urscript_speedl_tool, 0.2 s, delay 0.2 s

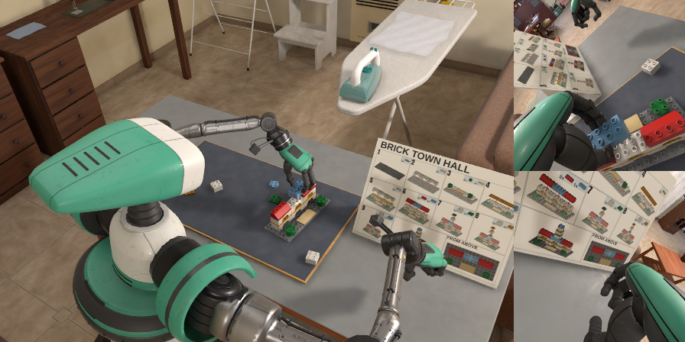R 334 1046 807, 0 100 1, 88 0 48, 19, tips 17 23 106, 17 70 108, 6 43 74, -10 40 66, -21 39 60. L 48 1025 1145, 1 100 1, -81 1 59, 26, tips 16 -27 124, 23 -68 125, 6 -68 125, -10 -41 56, -22 -41 51. Base. Camera 1148, -5 64 77, 100 8 0

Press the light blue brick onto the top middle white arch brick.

speedl(in_tool([0.000, 0.000, 0.000, 0.00, 0.00, 0.00]), a=5) # right
rq_move(205) # right
set_thumb([0.000, 0.000, 0.000]) # right
set_index([0.000, 0.000, 0.000]) # right
set_middle([0.000, 0.000, 0.000]) # right
set_ring([0.000, 0.000, 0.000]) # right
set_little([0.000, 0.000, 0.000]) # right
speedl(in_tool([0.002, 0.005, 0.002, -0.02, -0.01, 0.02]), a=5) # left
rq_move(225) # left
set_thumb([0.000, 0.000, 0.000]) # left
set_index([0.000, 0.000, 0.000]) # left
set_middle([0.000, 0.000, 0.000]) # left
set_ring([0.000, 0.000, 0.000]) # left
set_little([0.000, 0.000, 0.000]) # left
set_base([0.000, 0.000, 0.00])
